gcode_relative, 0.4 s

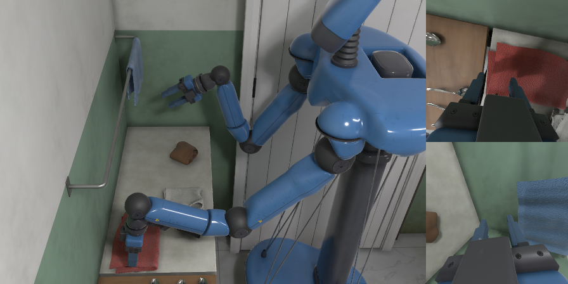R 573 -285 1070, 88 -1 -47, 47 0 88, 44. L 671 263 838, 14 0 -99, -1 -100 0, 57. Base. Camera 475 1187 2014, -4 -79 -62, -100 4 2

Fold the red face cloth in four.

T2 G91 G1 X-0.5 Y0.1 Z-21.6 A-3.2 B3.1 C-0.1 S59.6
